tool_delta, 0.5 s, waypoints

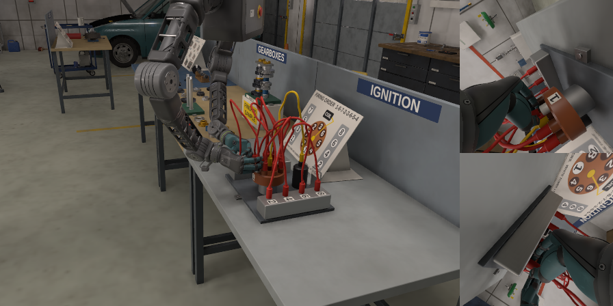R 52 614 1383, -6 14 -99, 100 7 -5, 12, tips 13 32 125, 22 60 127, 4 59 126, -12 53 122. L 111 574 1251, 94 11 34, -33 -8 94, 5, tips 6 -34 123, 20 -55 126, 5 -53 126, -14 -49 123. Base. Camera 1500, 1 39 92, 100 -2 0

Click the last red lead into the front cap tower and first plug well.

R502501501501501499488t507539481i497476490m500488494r500498499 L495500493500503495505t509503501i501490500m499490498r500486500 B500500500
